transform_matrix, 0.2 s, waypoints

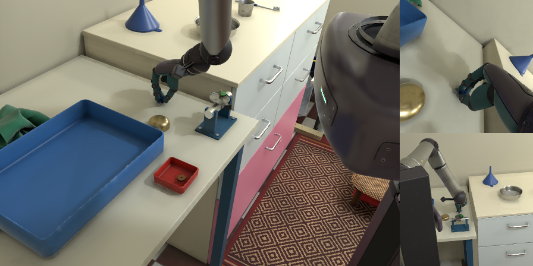R 468 -402 801, 15 -7 -99, 90 -40 16, 6, tips 15 35 124, 24 55 126, 7 56 125, -10 40 64, -21 39 58. Camera 247 475 1373, 10 -79 -61, -98 -18 7
matrix: 0.409 0.900 0.148 0.468 0.912 -0.404 -0.068 -0.402 -0.001 0.163 -0.987 0.801; gripper: 0.006; thumb: 0.015 0.035 0.124; index: 0.024 0.055 0.126; middle: 0.007 0.056 0.125; ring: -0.010 0.040 0.064; little: -0.021 0.039 0.058

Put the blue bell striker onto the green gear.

matrix: 0.409 0.900 0.148 0.468 0.912 -0.404 -0.068 -0.402 -0.001 0.163 -0.987 0.811; gripper: 0.000; thumb: 0.016 0.040 0.123; index: 0.024 0.051 0.125; ring: -0.010 0.041 0.062; little: -0.021 0.039 0.056
